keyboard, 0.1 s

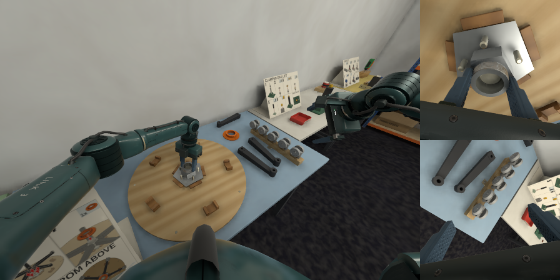R 366 272 411, -2 78 62, -3 -62 78, 110. L -102 511 422, -10 98 -19, 88 0 -47, 50. Base. Camera 581, 0 64 77, 100 0 0

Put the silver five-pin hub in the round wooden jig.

L> f1 z17
